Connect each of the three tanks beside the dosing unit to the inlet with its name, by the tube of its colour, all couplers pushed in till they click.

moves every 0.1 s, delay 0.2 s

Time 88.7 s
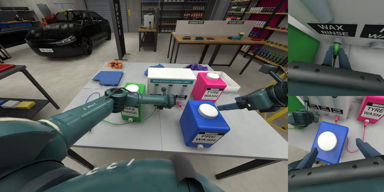C541 R592575324475582552590500544110e635526226 L523637380472576558593537496017e474569322 E518542

L500503517
L499503517
L499503518
hold
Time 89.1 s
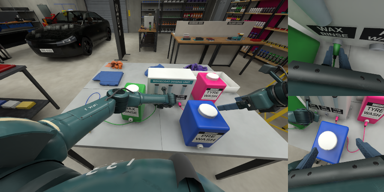C541 R592575324475582552590500544110e635526227 L523637382471577557593538496017e476569322 E518542

hold
L499503512
L499503507
L499503503
L499503500502501500519
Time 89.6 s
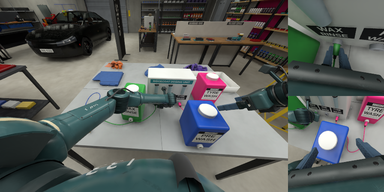C541 R592575324475582552590500544110e635526227 L523637382471577557593538496017e475569322 E518542

L499503499
hold
hold
hold
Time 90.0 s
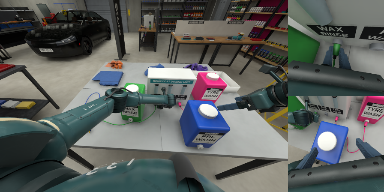C541 R592576324475582552590500544110e635526226 L523637381472576559593537496017e473569322 E518542

hold
hold
hold
L502492498
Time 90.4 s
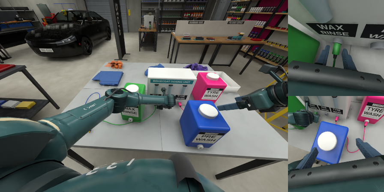C541 R592575324475582552590500544110e635526226 L522638380472576559593538496036e473569322 E518542

L506483495
L510470491
L511462485
L506461473500499499500
R499500500 L499467461500497499500e488483509
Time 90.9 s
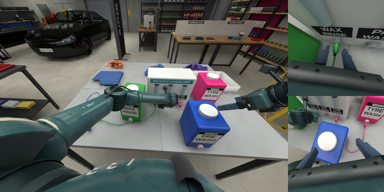C541 R592576324475582552590500544110e635526226 L525629378472576559593537496036e472564324 E518542

R492499503 L488480454501494498500e486483509
R483498507 L481491449501491497503e485483508
R470497513500501500500 L477498447500488496500e489484506
R459496517500502500500 L476498446500486495500e494481505
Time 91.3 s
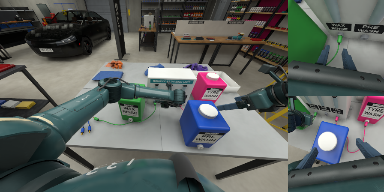C541 R590575325475582552590500544110e634525228 L524617361471576558594535501036e466557328 E518542

R452496520500504500500 L474499447501485495500e498479504
R449495522500505500500 L472500448502485495500e500479503
R448494523500505500500 L466500452502485496500e498477503
R448495522500506500500 L460501459501485496500e495473503
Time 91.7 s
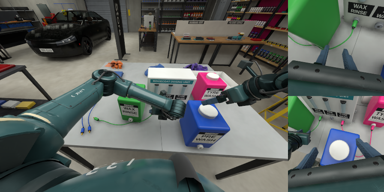C541 R572574332477582552592500540110e628517245 L514616339466578553594528519039e464549329 E518542

R448495522500506500500 L452503470501485495500e485474504
R447495522501506500500 L445505481502484495503e472483504
R448495522501506500500 L442507495502484496500
R448495523500505500500 L442507506503485496500
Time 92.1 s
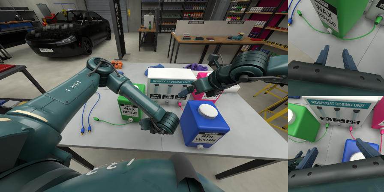C541 R550572341482582554595500533110e613509264 L496617323461579548590521539039e458540331 E518542

R447497523500505500500 L443507515503485496500
R448500523500506500500e450497532 L445507520503485496500
R449503522501506500500e448500529 L447507522504486497500
R448507522501505500500e446505526 L446507522504486497500e441504482
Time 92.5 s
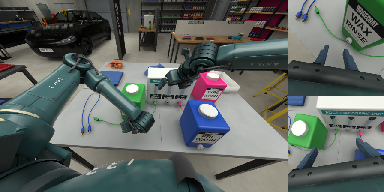C541 R528570350486582555597500525110e594507279 L473619326456579542580513559042e435539329 E518542

R449511522500505500500e445510523 L446508521504486497500e438512475
R450514522500505500500 L445508521504485497500e442512471
R451516521501505500500 L446507522504486498500e450509469
R455518519501504500500 L448506522504488498500e456507468
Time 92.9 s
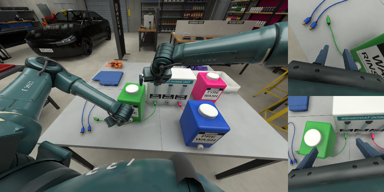C541 R506574359491582556599500517110e570511289 L450622335451579537566506575042e410542320 E518542

R463518516501503500500 L449508521503491499500
R471516513 L453511519502494499500
R481511510 L465517514
R489507506 L480522508501499500500e495512493
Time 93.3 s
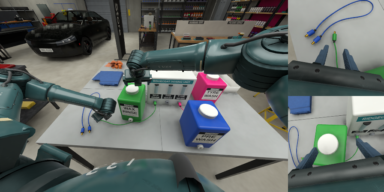C541 R488581366494582557599500511110e551520293 L428626344448579532554501584042e394544307 E518542

R495503503 L491521504
L497515501
L501507500
L501502500
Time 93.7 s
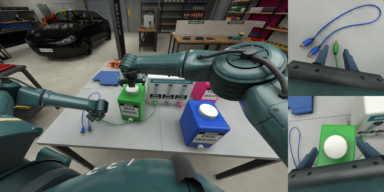C541 R484584368494582557599500511110e547523293 L420634347447579532552500585042e393547306 E518542

hold
hold
hold
hold
hold
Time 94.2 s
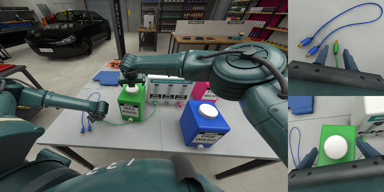C541 R484584368494582557599500512110e547523293 L420635347448579532552500585042e393548306 E518542

L500499500
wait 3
L499508503
L497516505500499500500
L495521506
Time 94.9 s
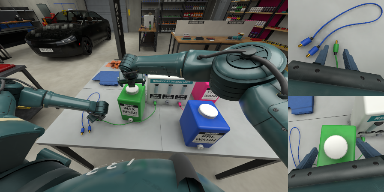C541 R484584368494582557599500512110e547523293 L420635347448579532552500585042e394548306 E518542

L496521506500499500500
L496517504
L498511502
L499505500
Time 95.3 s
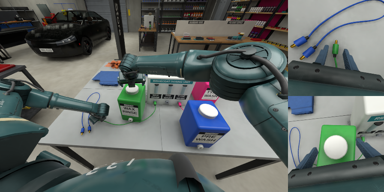C541 R484584368494582557599500512110e547523293 L419643349447579531551500586042e397551309 E518542

L500502500
hold
L500500500500500500460
L500500500500500500460
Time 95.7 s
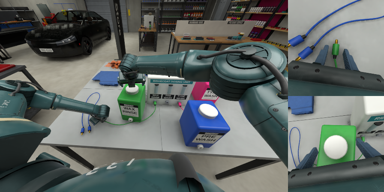C541 R484584368494582557599500512110e547523293 L418645350447579531551500586042e397552309 E518542

L500500500500500500460
hold
hold
hold
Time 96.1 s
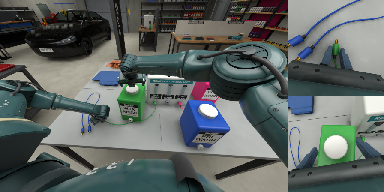C541 R484584368494582557599500512110e547523293 L418645350447579531551500586018e397552309 E518542

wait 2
R499502502500497500500 L500492499
R498504504500493500500 L502483498
R497506505499488500500 L509474492499503501500
R496507504499483500500 L516471484498508502500e493488495
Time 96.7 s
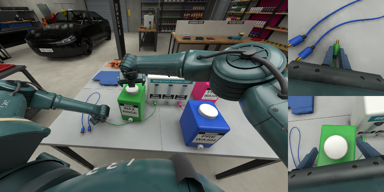C541 R483585369491582557599500516110e548524293 L418642349447579531551500586017e396551308 E518542

R496509502500481501500 L522479477497516503500e496491497
R497509500500482501500 L526489474495523505500
R498510499500487500500 L529497474494526507500
R498511499500491500500 L530499475493526509500
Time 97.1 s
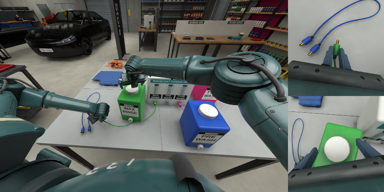C541 R482588370478582553593500537110e552529295 L425634342450578537564504577017e394548307 E518542

R499510500 L532500477494526509500
R500508500 L534501479495526510500e526508521
R500504500 L537501481496525510500e534509525
R500502500500500500460 L540501483497525511500e541512526
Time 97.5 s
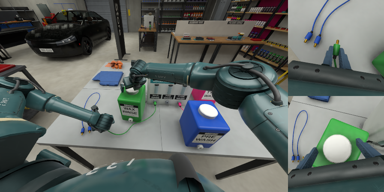C541 R481592370473582550588500547110e554532295 L438633332457577548587519546017e401551313 E518542

R500500500500500500460 L542503486497525511500e546515523
R500500500500500500460 L544504489498525512500e551515522
R500500500500500500460 L545506496500523512500e553514519
R500500500500500500460 L544508502501521511500e552513513
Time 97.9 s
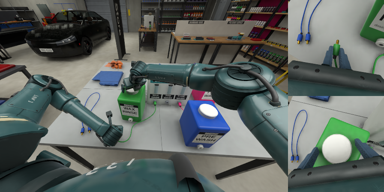C541 R481592370473582550588500547095e554532295 L455634326465573559593535511017e420556323 E518542

R500499500500500500460 L539509509501515509500e542508509
R499499499500500500490 L530508512501509506500e530505505
R499499500500500500490 L520507511500505503500e518503502
R499499499500500500490 L511505508e509500501
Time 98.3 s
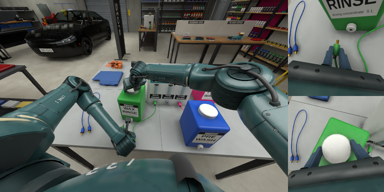C541 R481592370473582550588500547079e553532295 L472637328471567568586549488017e438560328 E518542

L505502504
hold
hold
hold
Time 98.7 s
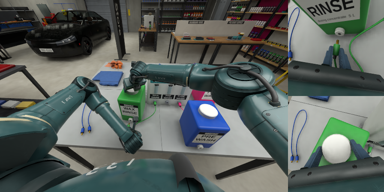C541 R482593370473582550588500547079e554532295 L476639330472567569585550485017e440560328 E518542

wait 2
L500501505
L501501510501500500500
L502501511
L502501509
L501500507
